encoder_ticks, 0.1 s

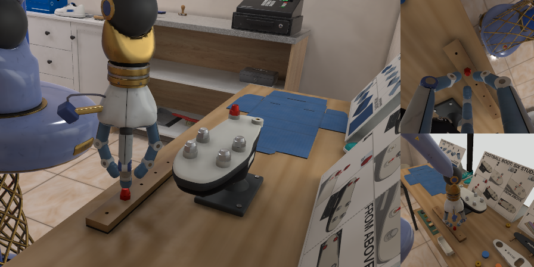R joints -5 20 -19 126 11 36 -142, 409 -76 63, -1 0 -100, -50 87 0, 26, tips 0 -21 146, 18 10 147, -18 11 147. Torso joints 494. Base. Camera 703 -518 356, -34 86 -38, 91 40 8
1994,2278,1830,3483,2171,2456,432,26,0,-21,146,18,10,147,-18,11,147,494,0,0,2048

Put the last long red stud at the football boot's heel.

1996,2279,1832,3487,2175,2449,429,26,0,-22,146,19,9,146,-18,11,147,494,0,0,2048
